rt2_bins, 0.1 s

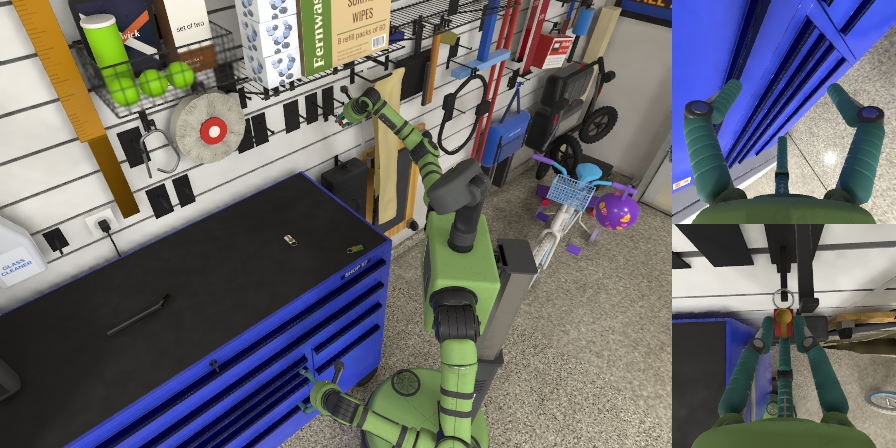R 437 -729 473, 50 -50 -71, -36 -86 35, 26. L 455 223 99, 54 -54 -64, -84 -38 -38, 99. Camera 287 843 1376, 9 -73 -68, -99 -10 -2

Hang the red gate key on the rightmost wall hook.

0 129 128 127 128 128 128 199 128 128 128 128 128 128 0
